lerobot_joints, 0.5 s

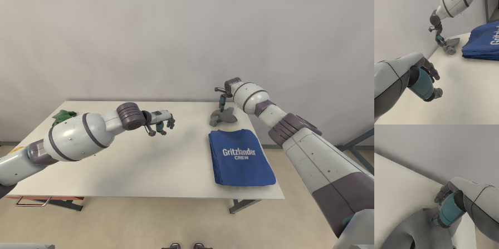R joints 78 25 -59 46 48 -63 30, 935 -279 837, -22 5 -97, 96 -18 -23, 43, tips 21 26 153, 30 90 154, 6 90 155. L joints 60 55 -59 125 43 -56 31, 605 111 964, 12 -8 -99, -80 58 -14, 28, tips 22 -34 153, 30 -82 154, 6 -82 154. Torso joints 525. Base. Head 0 48. Camera 160 0 1498, 67 0 -74, 0 -100 0
{"right_j1.pos": 77.8, "right_j2.pos": 24.6, "right_j3.pos": -59.5, "right_j4.pos": 46.4, "right_j5.pos": 48.0, "right_j6.pos": -63.3, "right_j7.pos": 30.2, "right_grip.pos": 36, "right_thumb_x.pos": 21.1, "right_thumb_y.pos": 26.0, "right_thumb_z.pos": 152.9, "right_index_x.pos": 29.6, "right_index_y.pos": 89.8, "right_index_z.pos": 154.3, "right_middle_x.pos": 6.0, "right_middle_y.pos": 89.6, "right_middle_z.pos": 154.5, "left_j1.pos": 59.7, "left_j2.pos": 54.7, "left_j3.pos": -58.8, "left_j4.pos": 124.9, "left_j5.pos": 42.5, "left_j6.pos": -56.4, "left_j7.pos": 31.3, "left_grip.pos": 23, "left_thumb_x.pos": 21.6, "left_thumb_y.pos": -33.8, "left_thumb_z.pos": 153.0, "left_index_x.pos": 30.0, "left_index_y.pos": -82.1, "left_index_z.pos": 154.4, "left_middle_x.pos": 6.1, "left_middle_y.pos": -81.8, "left_middle_z.pos": 154.2, "t1.pos": 525.3, "forward.pos": 0.0, "left.pos": 0.0, "turn_left.pos": 0.0, "pan.pos": 0.0, "tilt.pos": 48.1}

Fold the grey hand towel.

{"right_j1.pos": 77.8, "right_j2.pos": 25.1, "right_j3.pos": -61.1, "right_j4.pos": 46.7, "right_j5.pos": 49.0, "right_j6.pos": -62.4, "right_j7.pos": 30.8, "right_grip.pos": 37, "right_thumb_x.pos": 21.1, "right_thumb_y.pos": 25.5, "right_thumb_z.pos": 152.7, "right_index_x.pos": 29.6, "right_index_y.pos": 89.7, "right_index_z.pos": 154.4, "right_middle_x.pos": 6.0, "right_middle_y.pos": 89.3, "right_middle_z.pos": 154.6, "left_j1.pos": 59.8, "left_j2.pos": 54.7, "left_j3.pos": -58.8, "left_j4.pos": 124.9, "left_j5.pos": 42.6, "left_j6.pos": -56.5, "left_j7.pos": 31.3, "left_grip.pos": 24, "left_thumb_x.pos": 21.5, "left_thumb_y.pos": -33.7, "left_thumb_z.pos": 153.1, "left_index_x.pos": 30.0, "left_index_y.pos": -82.1, "left_index_z.pos": 154.4, "left_middle_x.pos": 6.1, "left_middle_y.pos": -81.8, "left_middle_z.pos": 154.2, "t1.pos": 524.9, "forward.pos": -0.1, "left.pos": -0.1, "turn_left.pos": 0.0, "pan.pos": 0.0, "tilt.pos": 48.1}
